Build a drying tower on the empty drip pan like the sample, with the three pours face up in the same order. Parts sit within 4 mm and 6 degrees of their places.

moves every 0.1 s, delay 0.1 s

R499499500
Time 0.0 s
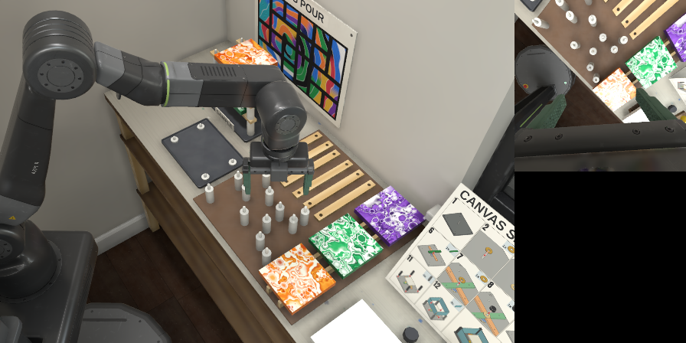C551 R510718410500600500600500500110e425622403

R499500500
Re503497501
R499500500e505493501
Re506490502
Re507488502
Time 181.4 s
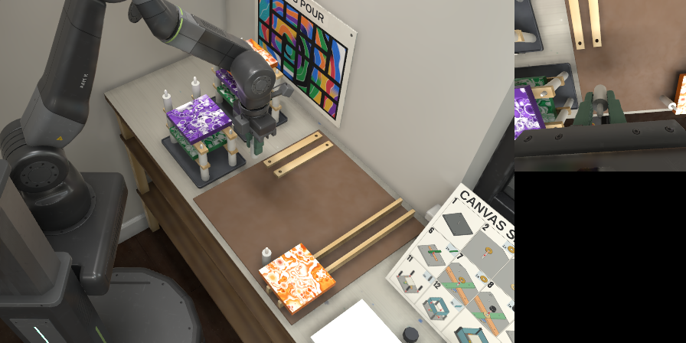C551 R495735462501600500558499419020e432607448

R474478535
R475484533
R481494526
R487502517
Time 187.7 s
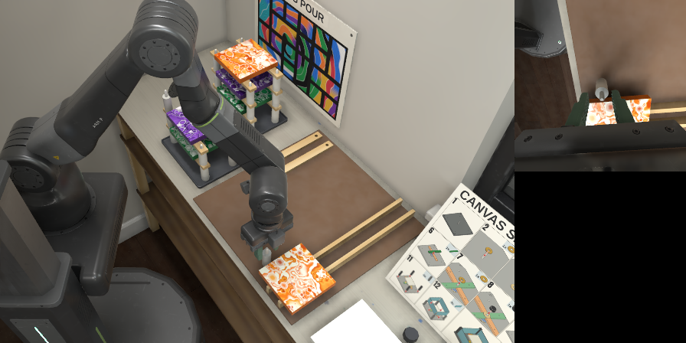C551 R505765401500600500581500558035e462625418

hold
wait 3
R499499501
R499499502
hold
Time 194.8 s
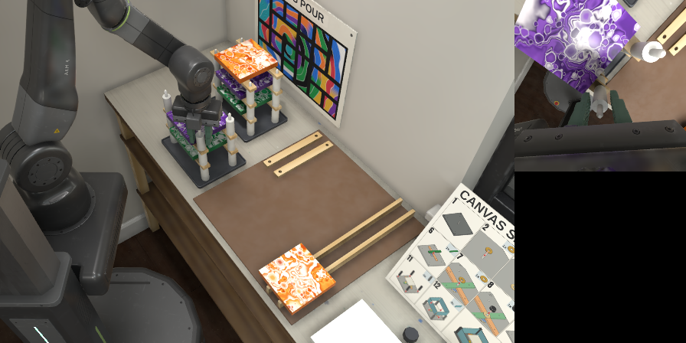C551 R464741467499600500599501484030e420603451

hold
hold
R499484500
R499467500
R500455499500504499500
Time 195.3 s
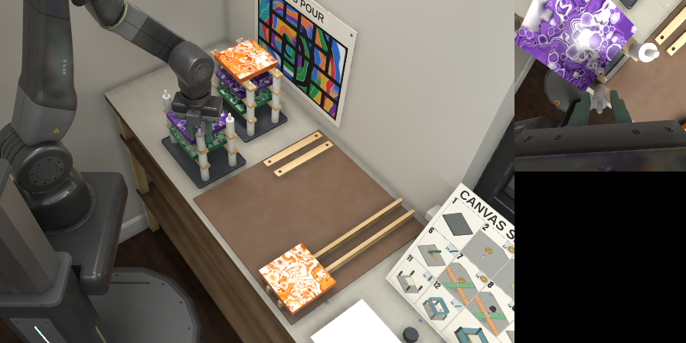C551 R464734467500600500599500484030e415600446

R503452500500508500500
R508456502500510500500
R513467503500511500500
R522487505500511500500
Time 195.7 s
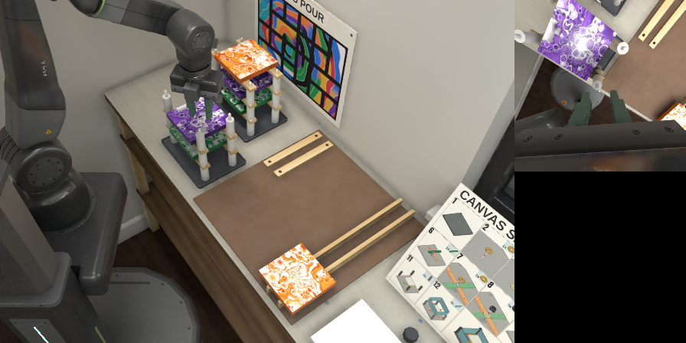C551 R468716468500600500595500470030e405596438

R531506507500511500500
R537521508500511500500
R539528509500511500500
R540531509500511500500
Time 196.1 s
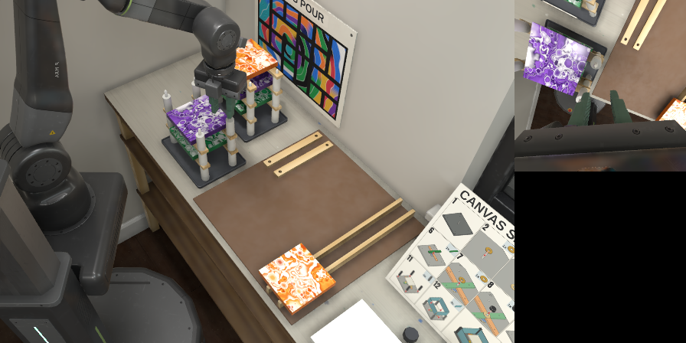C551 R483723471499600500589501454030e420602446

R540531508500511499500
R540530508500511499500
R539530508500511499500
R539532508500511499500
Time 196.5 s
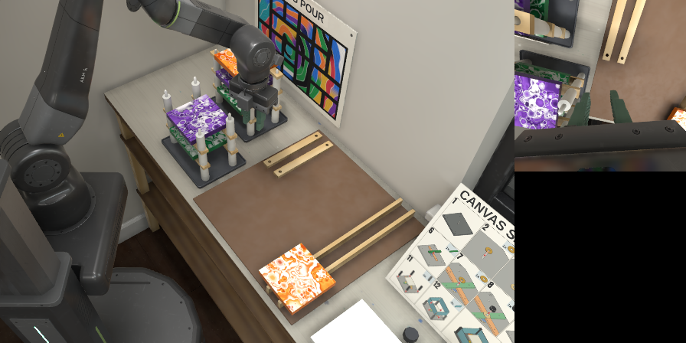C551 R501737475500600500580500440030e438613455

R538533508500511500500
R537535508500512500500
R535536507501512499500
R533536507501511499500
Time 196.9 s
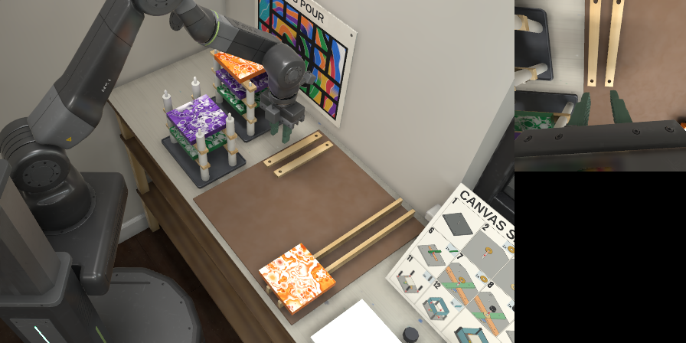C551 R518753479499600500568500426030e455629461

R530534506500510499500
R523527504500507499500
R514517503500505499500
R506507501
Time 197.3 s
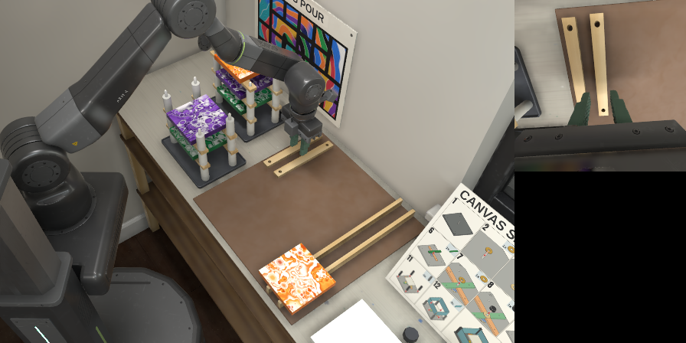C551 R529765481500600500558500419030e464642464

hold
R499499500
hold
R499502500
R502514502
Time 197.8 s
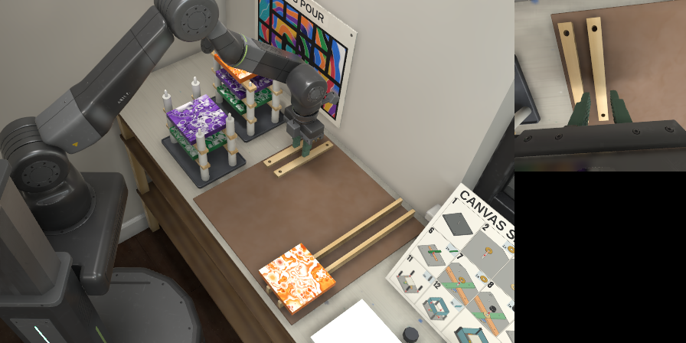C551 R529766481500600500558500419030e465643464

R505526503
R504528503
R500522501
R498511500
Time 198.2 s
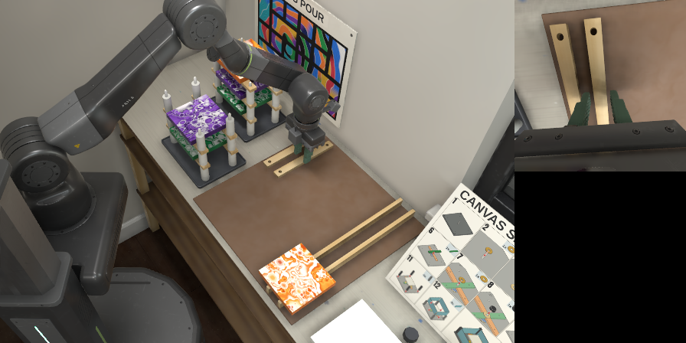C551 R531776482500600500558500419030e469651467

R499503499
hold
R499499499
hold
hold
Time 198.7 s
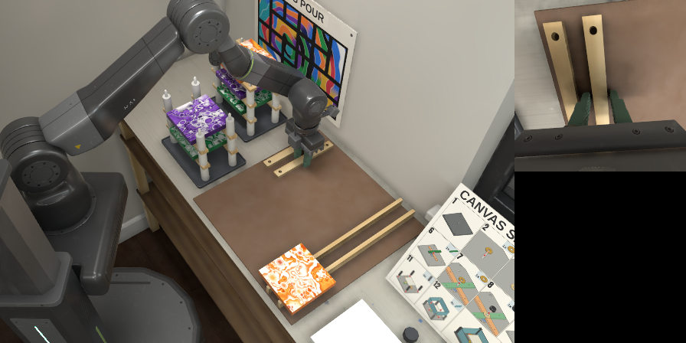C551 R531778482500600500558500419030e469652467

R499498499
hold
hold
hold
R499499500500500500470
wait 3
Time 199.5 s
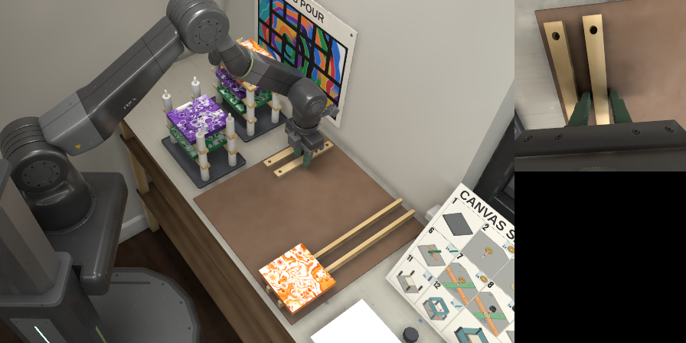C551 R531778482500600500558500419030e469652467

hold
hold
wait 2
R499489499
R499478499
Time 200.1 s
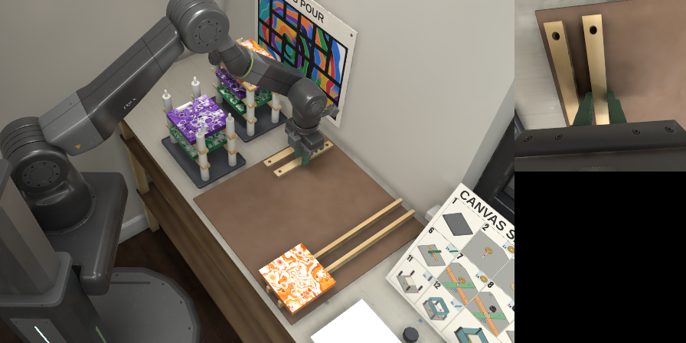C551 R531776482500600500558500419021e468650467

R499471499
R500470499
R499476499
R499485500
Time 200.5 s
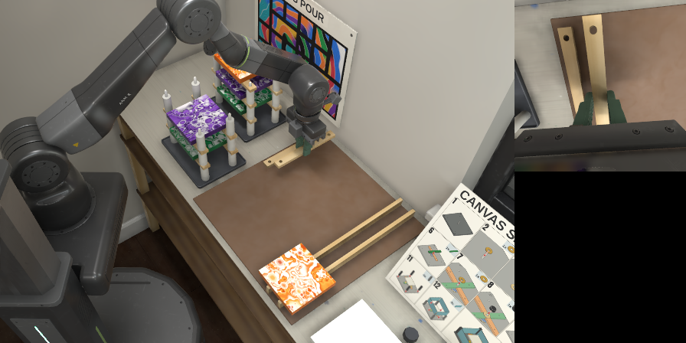C551 R531765482500600500558500419021e465643464

R499492500
hold
hold
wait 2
R494490500500494500500
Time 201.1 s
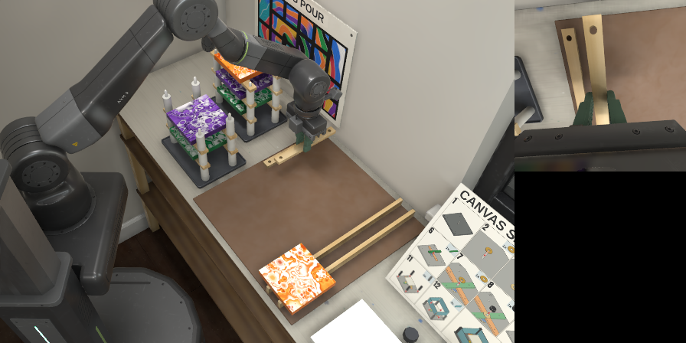C551 R531763482500600500558500419021e464642464

R489479501500488500500
R485471501500485500500
R483469501500483500500
R482469501500482500500
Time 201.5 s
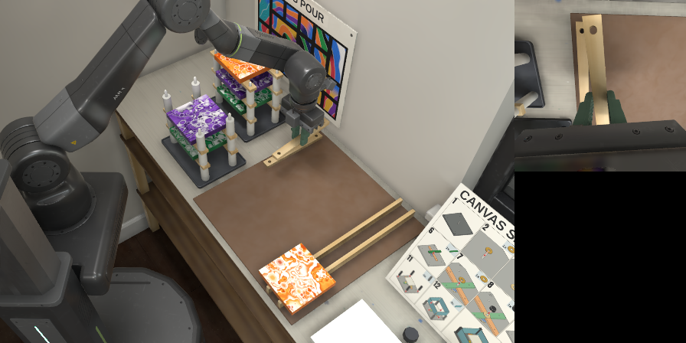C551 R526754483500600500572500431021e457633463

R480470501500481500500
R479471502500481500500
R477472502500482500500
R476474502500482501500
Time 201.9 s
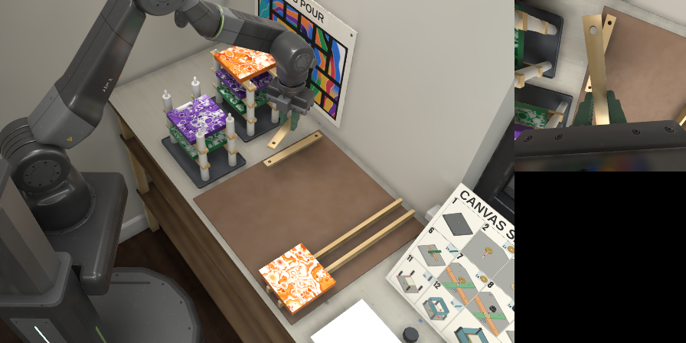C551 R518741484501600500589499454021e447622460

R474476502500482501500
R473478503500482500500
R471479503500481500500
R470480503500481500500
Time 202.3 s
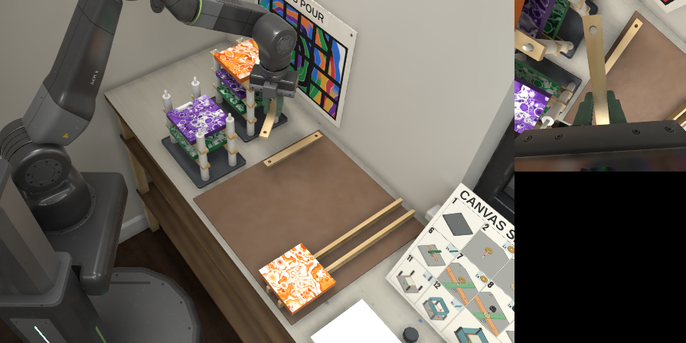C551 R506731485500600500598500481021e437613457

R469481502500482500500
R468483502500482500500
R467485503500482500500
R467488503500482501500
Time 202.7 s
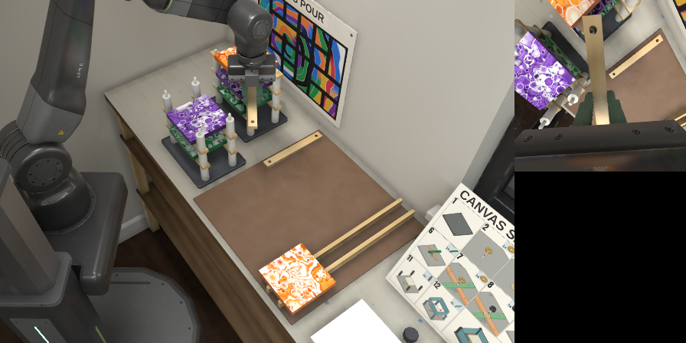C551 R493723486501600500600499509021e425606454

R468492503500482501500
R468497503500482500500
R467501503500481500500
R468504503500482500500
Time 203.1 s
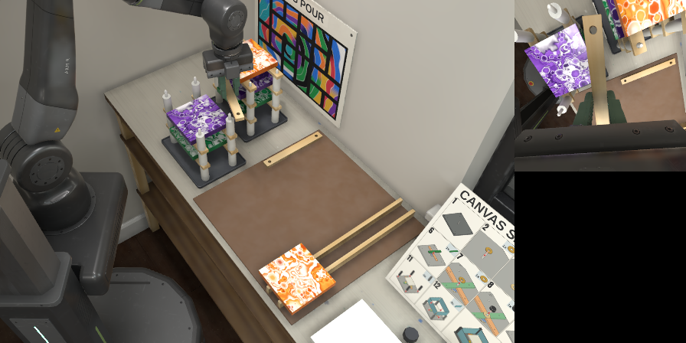C551 R479720488500600500593500537021e416602451

R471507503500484500500
R478507502500488500500
R485505501500492500500
R492502500500496500500
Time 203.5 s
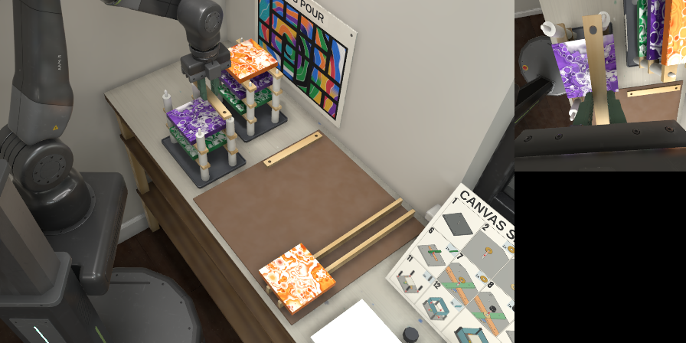C551 R468723489501600500583500556021e412601451

hold
hold
hold
hold
R505502509
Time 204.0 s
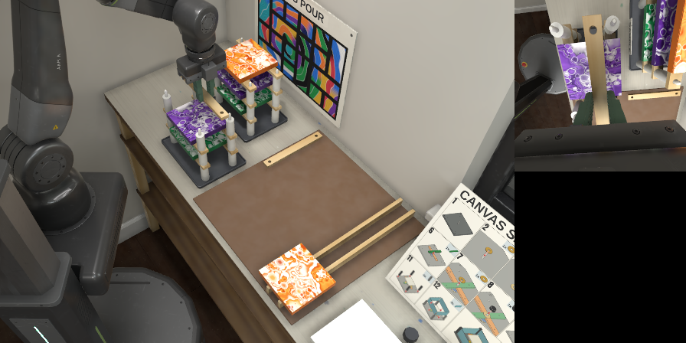C551 R467724489500600500582500558021e411600451

R510504517
R509508516
R506511510
R503514504
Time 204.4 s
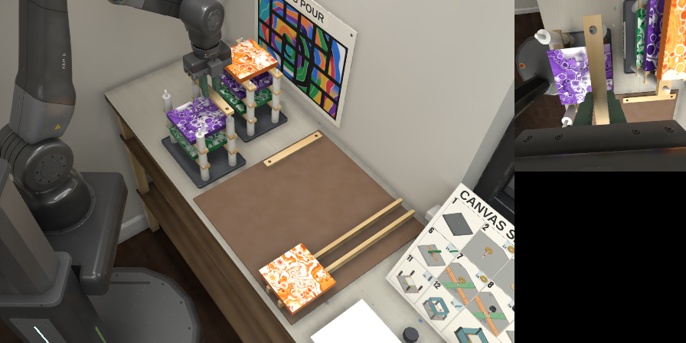C551 R470727495500600500582500558021e416604457

R500515501
R498514499
R498511499
R499506499
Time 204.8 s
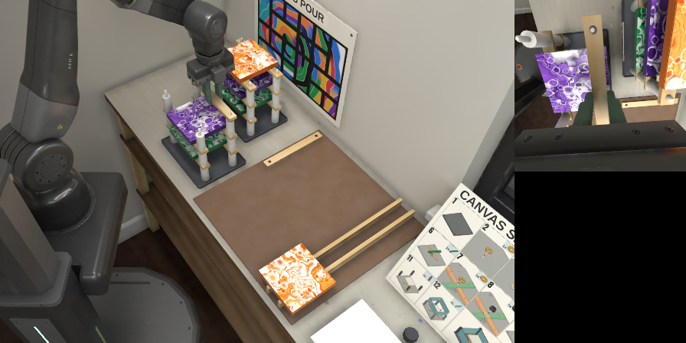C551 R471733496500600500582500558021e419606461

hold
hold
R499500499500500500510
hold
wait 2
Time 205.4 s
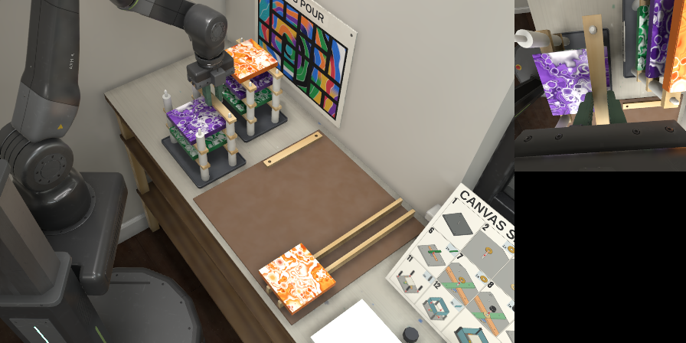C551 R471734496500600500582500558021e419606461

hold
hold
hold
hold
R500485500
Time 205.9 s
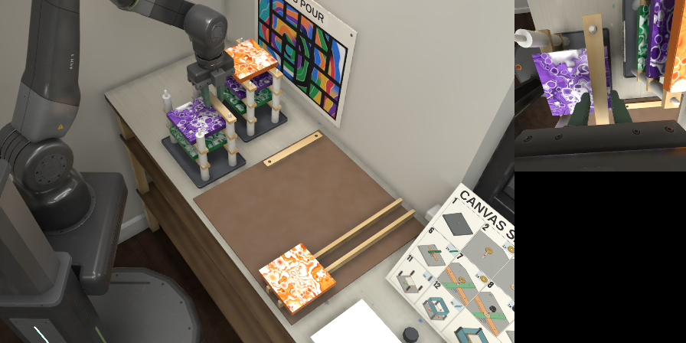C551 R471734496500600500582500558031e419606461

R502471499500502500500
R509469498500508500500
R517475497500514500500
R521482497500517500500
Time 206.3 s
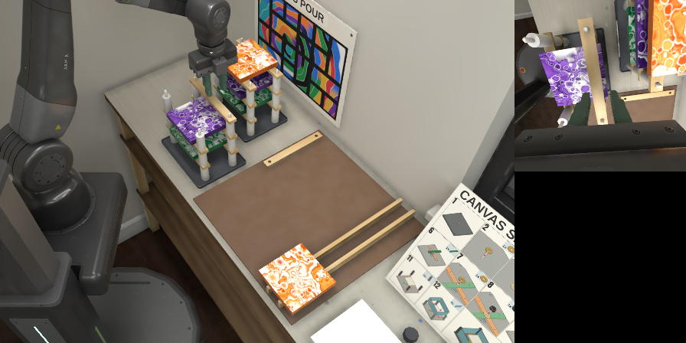C551 R475722495500600500588500548031e417604456

R521487497500517500500
R521496497500518500500
R520506497500518500500
R519515498500518500500
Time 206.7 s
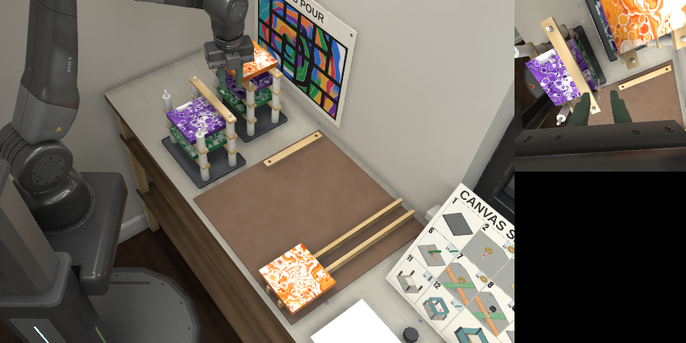C551 R485721494500600500597500522031e422606456

R518521498500518500500
R518524497500518499500
R518524497500518499500
R518524497500517500500
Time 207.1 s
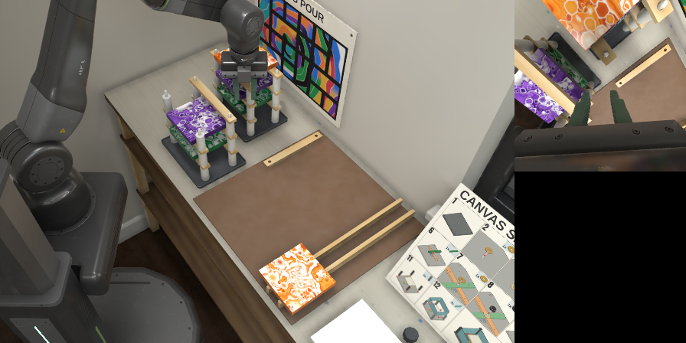C551 R494731493500600499600500494031e431612461

R519524498500517500500
R519524497500518500500
R518523497501518499500
R518524497501518499500
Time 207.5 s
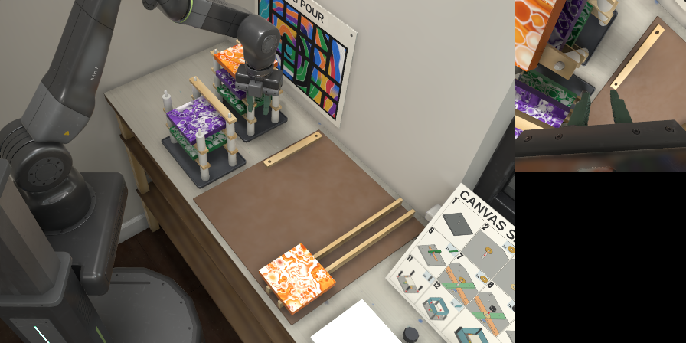C551 R502742492500600500595500468031e441619465

R519524497500518500500
R519523497500518500500
R519523497500518499500
R519523497500517499500
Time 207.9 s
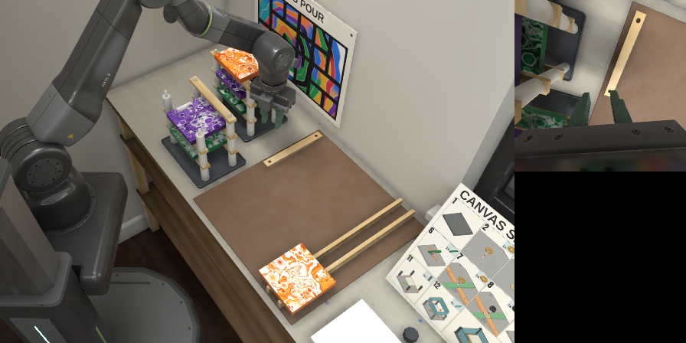C551 R511753491500600500582500443031e450628467

R519523498500517500500
R519522497500517500500
R517520497500516500500
R513514498501512499500
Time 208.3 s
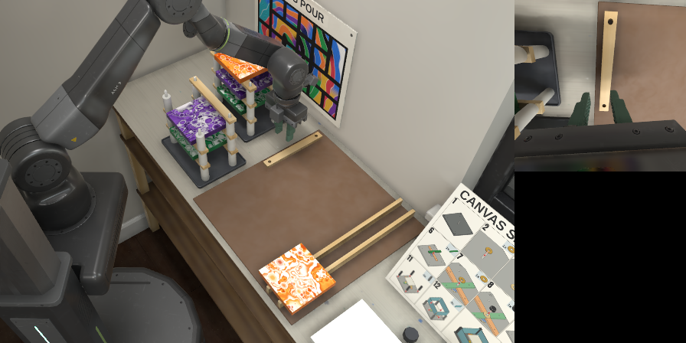C551 R520763490499600500565500424031e458638469

R508508499501507499500
R503503499500503500500
hold
R499499499
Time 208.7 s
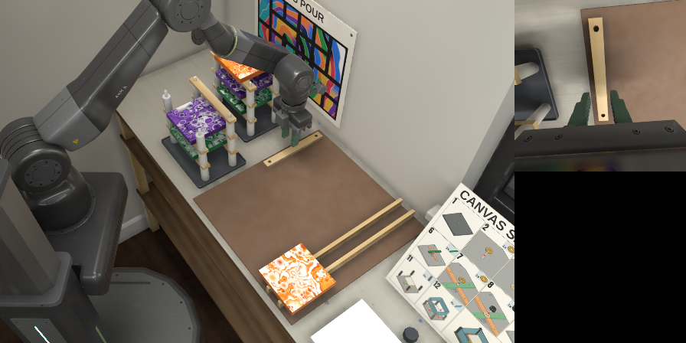C551 R522766490500600500559500420031e460641469

hold
R499501499
R502514501500501499500
R505526503
R504528503
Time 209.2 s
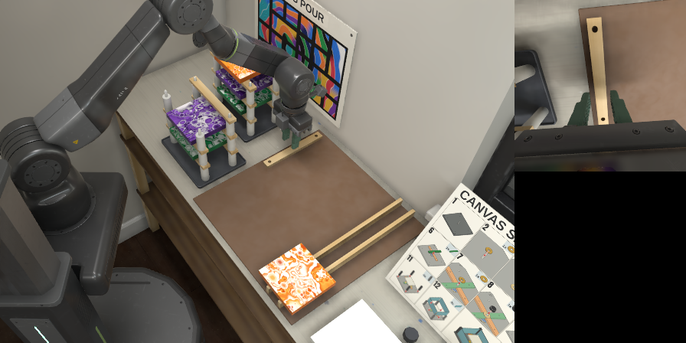C551 R523772491500600500559500419031e462645471

R501522501
R499512499
hold
hold
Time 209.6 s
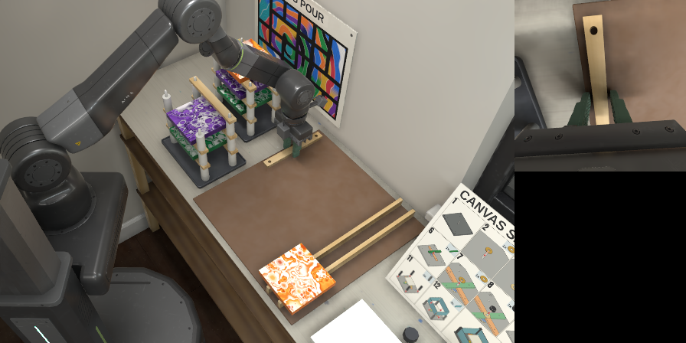C551 R524778491500600500559500419031e465650472

hold
R499499500500500500469
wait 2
R499499499
hold
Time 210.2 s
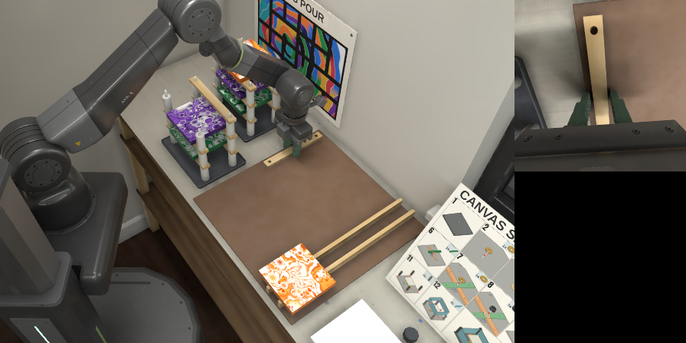C551 R524778491500600500559500419021e465650473

hold
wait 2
R499489499
R499478499
R499471499
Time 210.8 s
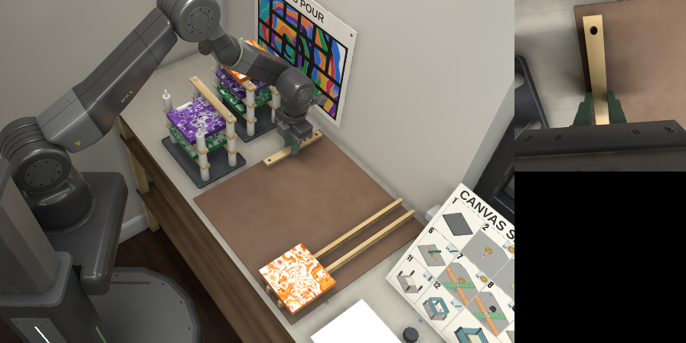C551 R524773491500600500559500419021e463647472

R499470499
R499476500
R499484500
R499492500
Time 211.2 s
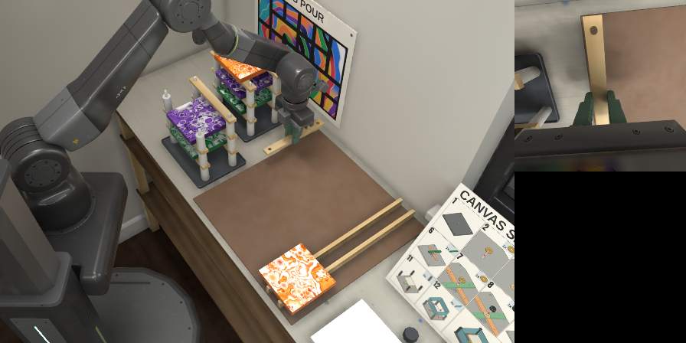C551 R524764491500600500559500419021e460641469

hold
hold
R496488499500495500500
R492476498500489500500
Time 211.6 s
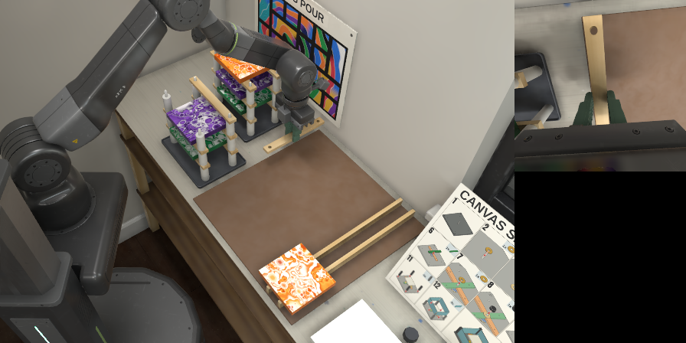C551 R523761491500600500561500421021e459639469

R488466498500484500500
R487463498500482500500
R488461498500482500500
R487461498500482501500
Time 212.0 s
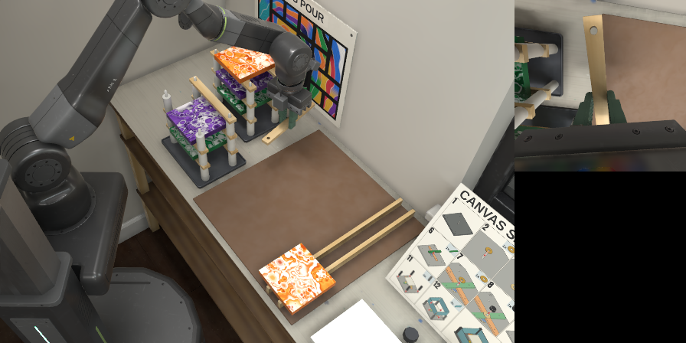C551 R518746490501600500579500439021e451628465

R487462498500481501500
R486463498500481500500
R484466498500482500500
R481470497500482500500
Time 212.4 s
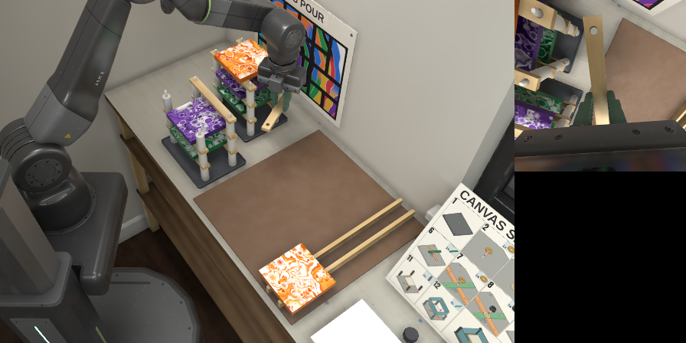C551 R512730490500600500593500464021e442618460

R478475497500482500500
R475479497500482500500
R471485497500482500500
R468490496500482500500
